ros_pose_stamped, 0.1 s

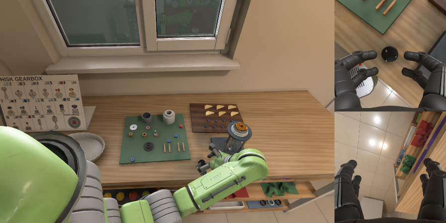R 473 -426 185, 0 0 -100, 64 77 0, 126, tips 18 -74 147, 18 74 147, -18 74 147, -18 -74 147. L 475 40 37, 20 50 -84, 93 -37 0, 46, tips 18 31 130, 18 -31 131, -18 -31 130, -18 31 130. Base. Head 28 46. Camera 105 36 713, 61 33 -72, 47 -88 0
right_pose: {position: {x: 0.4734, y: -0.4262, z: 0.1849}, orientation: {x: 0.341, y: 0.940, z: 0.000, w: 0.000}}
right_gripper: {position: 0.1261}
right_thumb: {thumb_x: 0.0184, thumb_y: -0.0738, thumb_z: 0.1467}
right_index: {index_x: 0.0184, index_y: 0.0737, index_z: 0.1467}
right_middle: {middle_x: -0.0184, middle_y: 0.0737, middle_z: 0.1467}
right_ring: {ring_x: -0.0184, ring_y: -0.0737, ring_z: 0.1467}
left_pose: {position: {x: 0.4753, y: 0.0399, z: 0.0368}, orientation: {x: -0.795, y: -0.537, z: -0.234, w: 0.158}}
left_gripper: {position: 0.0458}
left_thumb: {thumb_x: 0.0182, thumb_y: 0.0309, thumb_z: 0.1304}
left_index: {index_x: 0.0184, index_y: -0.0309, index_z: 0.1306}
left_middle: {middle_x: -0.0184, middle_y: -0.0307, middle_z: 0.1304}
left_ring: {ring_x: -0.0184, ring_y: 0.0311, ring_z: 0.1304}
base: {forward: 0.0000, left: 0.0000, turn_left: 0.000}
head: {pan: 0.489, tilt: 0.799}

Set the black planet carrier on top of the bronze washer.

right_pose: {position: {x: 0.4733, y: -0.4260, z: 0.1850}, orientation: {x: 0.341, y: 0.940, z: 0.000, w: 0.000}}
left_pose: {position: {x: 0.4757, y: 0.0452, z: 0.0292}, orientation: {x: -0.809, y: -0.511, z: -0.243, w: 0.155}}
left_gripper: {position: 0.0365}
left_thumb: {thumb_x: 0.0182, thumb_y: 0.0259, thumb_z: 0.1304}
left_index: {index_x: 0.0184, index_y: -0.0259, index_z: 0.1296}
left_middle: {middle_x: -0.0184, middle_y: -0.0258, middle_z: 0.1294}
left_ring: {ring_x: -0.0184, ring_y: 0.0261, ring_z: 0.1294}
